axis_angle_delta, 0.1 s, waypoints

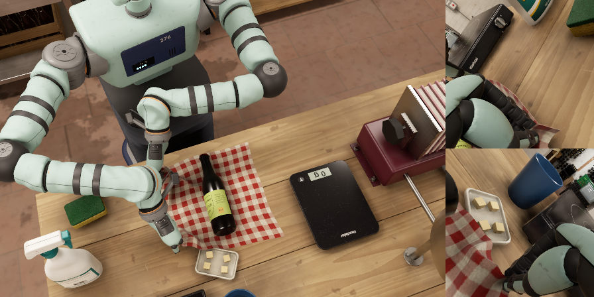R 597 -188 53, 1 0 -100, 100 0 1, 0, tips 10 31 106, 16 40 105, 5 41 106. L 405 -146 52, 0 0 -100, -85 53 0, 0, tips 13 -27 104, 17 -38 104, 3 -38 105. Base. Camera 938 -212 1073, -44 22 -87, 49 87 -3

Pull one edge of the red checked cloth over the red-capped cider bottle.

right position: 1.3 6.4 3.7; rotation: -0.60 0.79 0.11 0.4; thumb: 0.4 2.2 -0.9; index: 0.0 -1.1 -0.5; middle: 0.0 -0.7 -0.4
left position: 1.0 6.6 4.0; rotation: -0.98 0.18 0.01 6.4; thumb: 0.1 -1.6 -0.5; index: -0.1 1.0 -0.5; middle: 0.1 0.5 -0.3
base: 0.0 0.0 0.0
